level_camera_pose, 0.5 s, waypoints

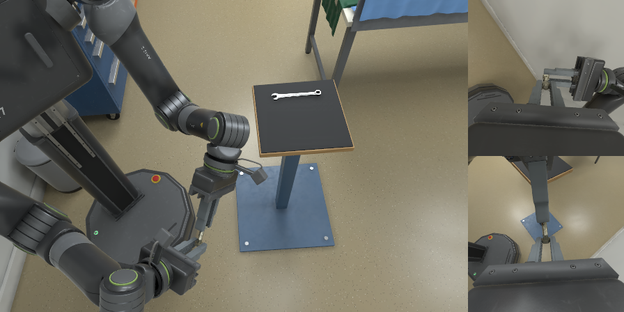R -117 668 174, 42 72 56, 86 -11 -50, 16. L -98 632 214, -30 69 -66, -42 -71 -56, 16. Camera 824, -5 86 51, 100 5 0
R471667293542572556586489450016 L475658304470569434458429444016

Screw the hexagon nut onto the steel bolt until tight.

R471667293542571556586489450000 L475658303470569434405481523000
